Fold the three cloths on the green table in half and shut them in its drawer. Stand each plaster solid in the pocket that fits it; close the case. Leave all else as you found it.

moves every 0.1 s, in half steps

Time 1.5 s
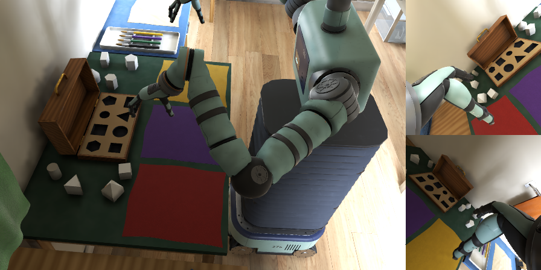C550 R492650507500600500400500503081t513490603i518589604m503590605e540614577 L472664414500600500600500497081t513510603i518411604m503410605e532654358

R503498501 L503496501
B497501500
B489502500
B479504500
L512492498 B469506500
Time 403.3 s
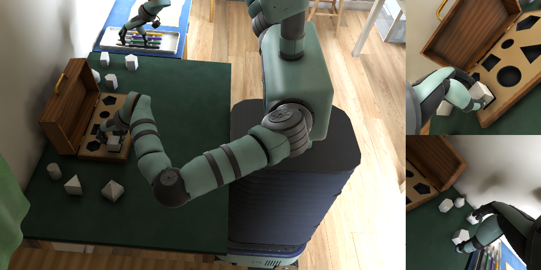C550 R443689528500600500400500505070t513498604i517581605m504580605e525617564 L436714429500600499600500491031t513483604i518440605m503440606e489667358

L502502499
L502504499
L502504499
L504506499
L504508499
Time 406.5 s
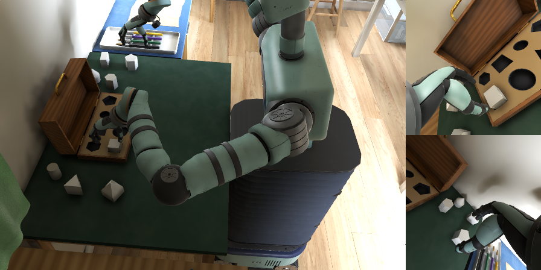C550 R443689528500600500400500505070t513498604i517581605m504580605e525617564 L433707424499600499600501502053t513494604i518428605m503428606e489662357

L461478427502472499500
L455488423502474499500
L454496424500474500500
L452500426498476501500
L452504431500480500500
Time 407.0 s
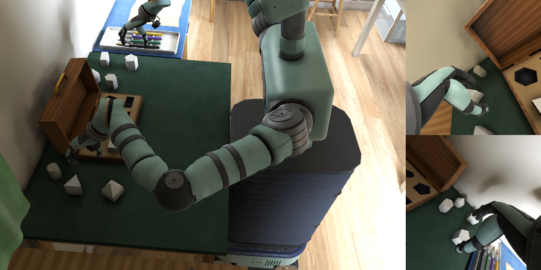C550 R443689528500600500400500505070t513498604i517581605m504580605e525617564 L420704403500600500596500527053t513494604i518428605m503428606e492660352

L453510434501480502500
L458514441499478503500
L474518461498480501500
L489524483498486501500
L498532494
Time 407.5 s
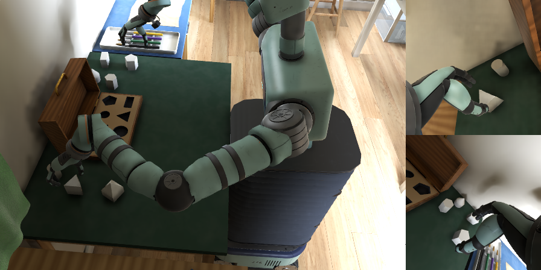C550 R443689528500600500400500505070t513498604i517581605m504580605e525617564 L411710390501600500590500544053t513494604i518428605m503428606e491662353

L502538499501498502500
L502532499
L502522499
L504512500
hold
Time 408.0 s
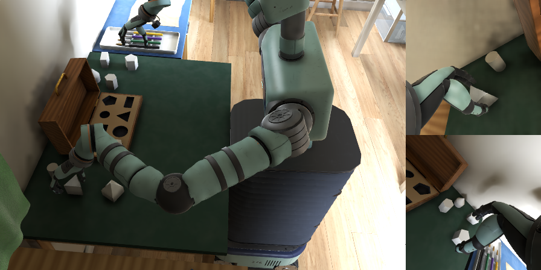C550 R443689528500600500400500505070t513498604i517581605m504580605e525617564 L411718390500600500589500545053t513494604i518428605m503428606e491666354

L503496501
hold
Lt500496500i500503500m500503499
Lt500494500i500505500m500505499
Li500505500m500505500
Lt500495500i500505500m500505500
Lt500496500i500505500m500505500
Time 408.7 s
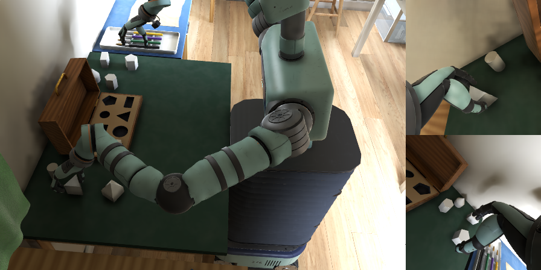C550 R443689528500600500400500505070t513498604i517581605m504580605e525617564 L411718391500600500589500545043t513488604i518433605m503433605e491666354

Lt500496500i500505500m500505500
Lt500496500i500505500m500505500
Lt500496500i500505500m500505500
Lt500499500i500505500m500505500
Lt500501500i500505500m500505500
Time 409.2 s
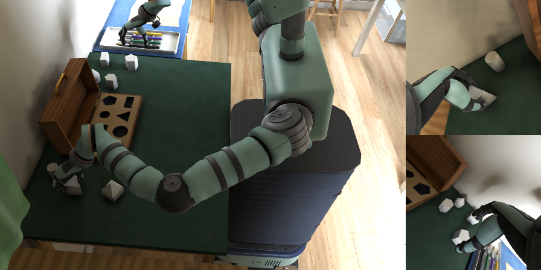C550 R443689528500600500400500505070t513498604i517581605m504580605e525617564 L411718391500600500589500545033t513485605i518440605m503440605e491666354

Li500503500m500505500
Li500499500m500503500
Lt500493499i500502499m500500499
Lt501488498i500505499m500501499
hold
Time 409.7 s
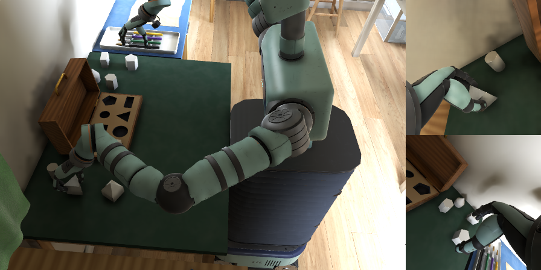C550 R443689528500600500400500505070t513498604i517581605m504580605e525617564 L411718391500600500589500545031t513485604i518442605m503441605e491666354

Lt500491499m501504499
Li499505499
Lm501505499
hold
L502494499
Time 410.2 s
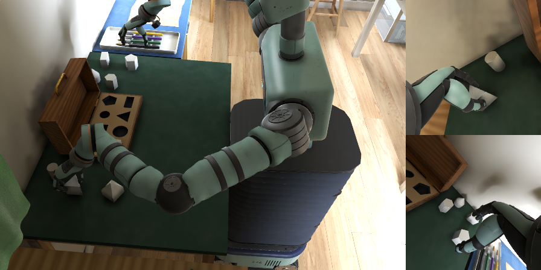C550 R443689528500600500400500505070t513498604i517581605m504580605e525617564 L411718391500600500589500545029t513484604i518443605m503441605e491666354

L502486499
L502474499
L504460500500502500500
L507450506500504500500
L517454523500508500500t500489498i500506498
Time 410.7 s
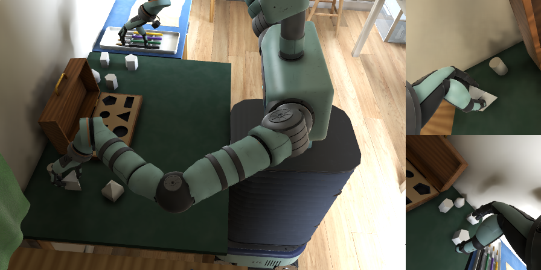C550 R443689528500600500400500505070t513498604i517581605m504580605e525617564 L411710391500600500590500543029t513484604i518443605m503441606e491663353

L528464545500512500500t501488498m500505498e493480505
L532474556499512498500i500507498
L534480562499512498500t501487498
L536484566500512500500
L536488566500512500500i499506499
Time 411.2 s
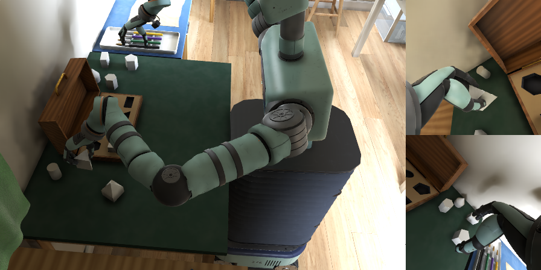C550 R443689528500600500400500505070t513498604i517581605m504580605e525617564 L419704407500600499595500533028t513483604i518444605m503442605e489659356

L531494565500512500500
L528498567500514500500
L526496567500514500500
L526496569499514498500
L525498570499514498500
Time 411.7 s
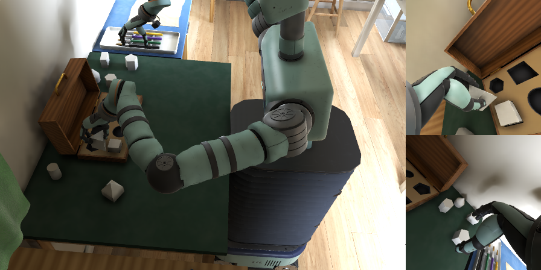C550 R443689528500600500400500505070t513498604i517581605m504580605e525617564 L427704426500600499598500520028t513483605i518444605m503441605e485660364

L522498569500514500500
L524498568500514500500
L524500568500514500500
L522500569502514499500
L520498569502512499500
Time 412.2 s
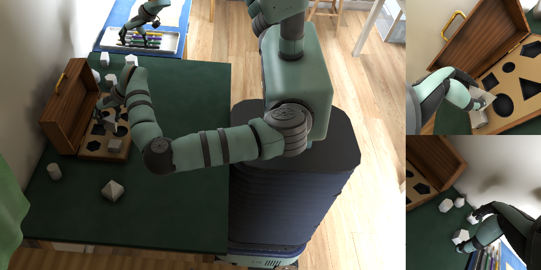C550 R443689528500600500400500505070t513498604i517581605m504580605e525617564 L432705446501600498600500507028t513483605i518444605m503441605e482661377

L522500569500512500500
L521504567501512502500
L518506559501512502500
L517508549500510500500
L511512530500508500500
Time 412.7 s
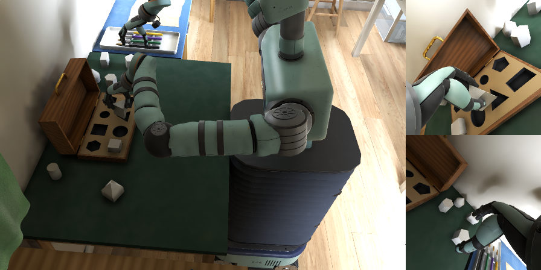C550 R443689528500600500400500505070t513498604i517581605m504580605e525617564 L437707463500600498600500496028t513483605i518444605m503441605e481663391

L505514513500508500500
L503514503
L504512499
L503506497
hold
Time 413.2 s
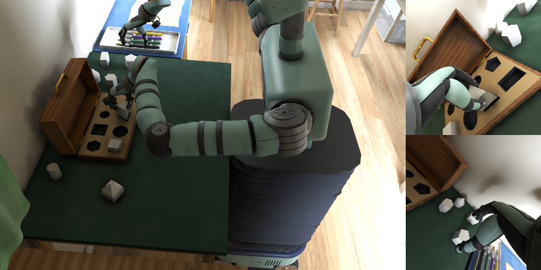C550 R443689528500600500400500505070t513498604i517581605m504580605e525617564 L437711465500600498600500493028t513483605i518444605m503441605e481666392

hold
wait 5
L503498497
L503500497501498502500
L504502499
L504504499500498500500
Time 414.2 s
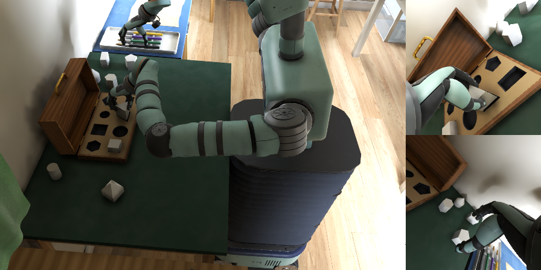C550 R443689528500600500400500505070t513498604i517581605m504580605e525617564 L437712465499600498600500493028t513483605i518444605m503441605e481666392

L501504497
L501504497
L504506499
L504510499
L501510497
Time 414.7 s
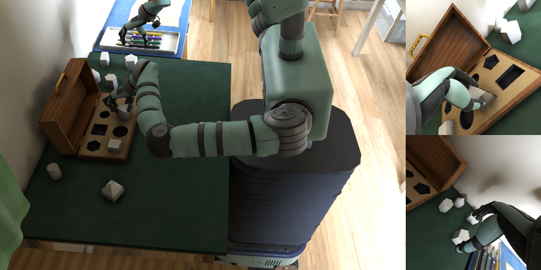C550 R443689528500600500400500505070t513498604i517581605m504580605e525617564 L437714465500600498600500494028t513483605i518444605m503441605e482668392

L501508497
L503504497t499491498i499505498
Lt499493499i499504499
hold
Lt500492499m501504499
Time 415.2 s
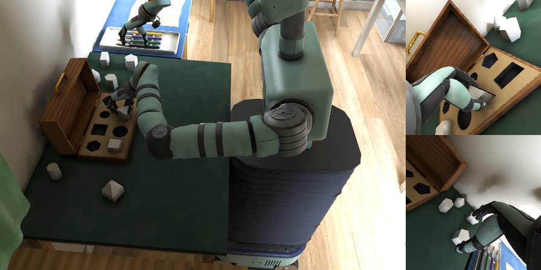C550 R443689528500600500400500505070t513498604i517581605m504580605e525617564 L437716465500600498600500494029t513484605i518444605m503441605e482669392

Lt500494499i500503499m501503499
L502498499t500498500i500501500m500501500
Lt500501500i500499500m500499500
Lt500501500i500498500m500499500
Lt500502500i500498500m500498500
Lt500502500i500497500m500497500
Lt500505500i500492500m500493500
Lt500508500i499487500m500488500
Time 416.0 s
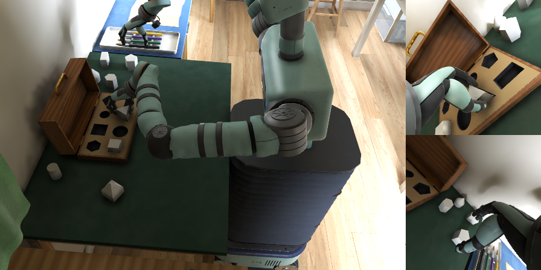C550 R443689528500600500400500505070t513498604i517581605m504580605e525617564 L437716465500600498600500494039t512488605i518437605m503436606e482669392

Lt500505500i500490500m501491500
Lm501495500
Lm501500500
hold
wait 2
L503484497
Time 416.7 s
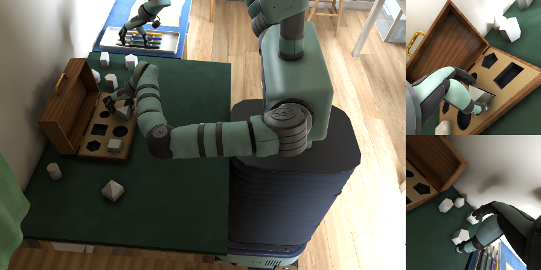C550 R443689528500600500400500505070t513498604i517581605m504580605e525617564 L437716465500600498600500494050t512492605i518430605m504429606e482669392

L503470497
L502460493e497474497
L499454485500502500500
L494462462502504499500
L488476436
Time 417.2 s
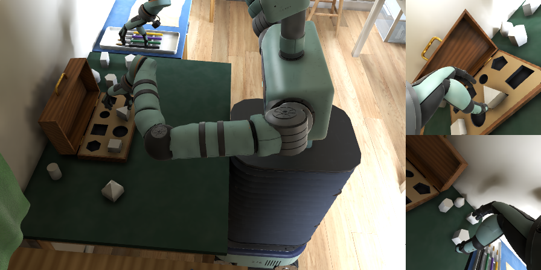C550 R443689528500600500400500505070t513498604i517581605m504580605e525617564 L436706459500600498600500492050t512492605i518430605m504429606e481663387

L482484419502502499500
L480490415502504499500
L480492415
L480494415500502500500
L479496416500504500500
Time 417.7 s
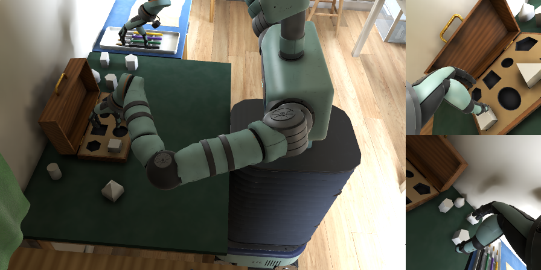C550 R443689528500600500400500505070t513498604i517581605m504580605e525617564 L430705436500600500599500489050t512492605i518430605m504429606e485663367

L479498416500504500500
L477498417500504500500
L475498418500504500500
L471498419500504500500
L466500423500504500500
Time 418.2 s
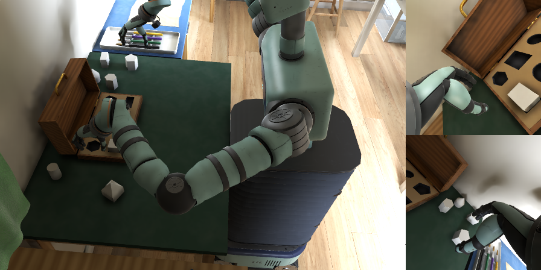C550 R443689528500600500400500505070t513498604i517581605m504580605e525617564 L423705414500600500599500485050t512492605i518430605m504429606e492663352

L453498439500504500500
L440500456500506500500
L432500475
L429502489
L429506493499502503500
